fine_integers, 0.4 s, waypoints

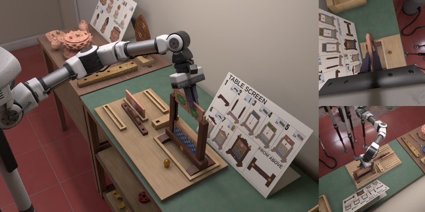R 631 -533 294, -20 -44 -88, -91 41 0, 8. Base. Camera -207 -950 1043, 64 43 -63, 56 -83 0
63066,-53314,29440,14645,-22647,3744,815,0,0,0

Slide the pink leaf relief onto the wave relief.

63147,-53313,23154,14653,-22648,3740,15,-1,-2,0
